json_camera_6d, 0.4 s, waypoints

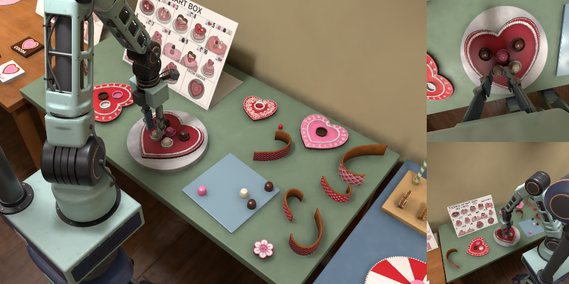R -176 -45 1391, 0 67 74, 75 49 -44, 33. Base. Camera 1074, -1 -67 -74
{"arm": {"position": [-0.176, -0.045, 1.391], "rotation": [0.657, -0.563, 0.502, 0.754, 0.486, -0.442], "gripper": 0.033}, "base": [0.000, 0.000, 0.000]}

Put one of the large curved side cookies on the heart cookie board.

{"arm": {"position": [-0.226, -0.101, 1.388], "rotation": [0.610, -0.603, 0.514, 0.792, 0.447, -0.416], "gripper": 0.018}, "base": [0.000, 0.000, 0.000]}
